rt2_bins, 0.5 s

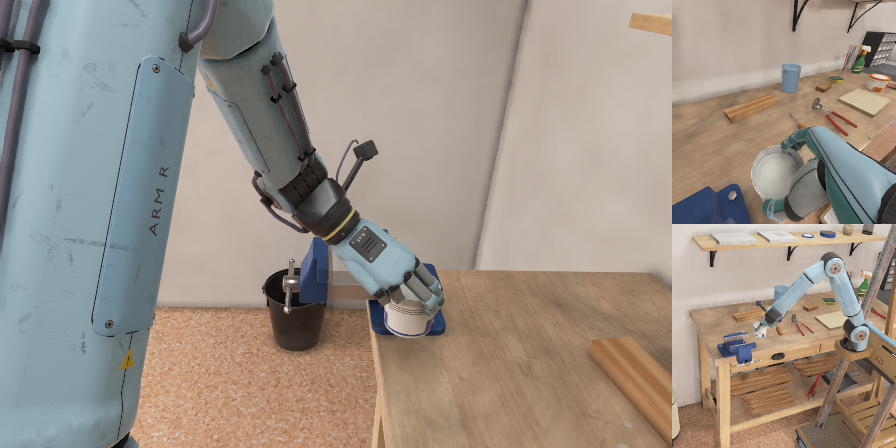R 668 -359 1028, 34 -43 -84, -78 -62 0, 72, tips 14 5 124, 24 93 125, 6 91 125, -10 42 56, -22 42 51. Camera 89 -224 1434, 88 -4 -46, -3 -100 4

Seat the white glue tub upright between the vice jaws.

0 179 153 174 128 128 87 101 128 128 128 128 128 128 128 128 128 128 128 128 128 128 128
